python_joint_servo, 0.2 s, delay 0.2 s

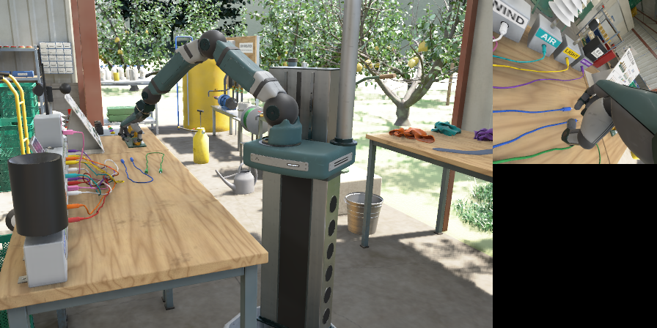R joints 87 46 82 13 -13, 99 -688 101, -13 -4 -99, 22 -98 1, 13, tips 17 27 106, 18 66 107, 6 44 74. Torso joints 657. Base. Camera 1286 722 482, -79 -55 -25, -57 82 1
arm.servo_j([1.525, 0.806, 1.433, 0.231, -0.220])
arm.gripper.move(0.013)
arm.move_thumb(0.017, 0.027, 0.106)
arm.move_index(0.018, 0.066, 0.107)
arm.move_middle(0.006, 0.044, 0.074)
torso.move(0.657)
base.move(0.000, 0.000, 0.000)

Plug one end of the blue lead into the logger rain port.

arm.servo_j([1.533, 0.956, 1.232, 0.251, -0.525])
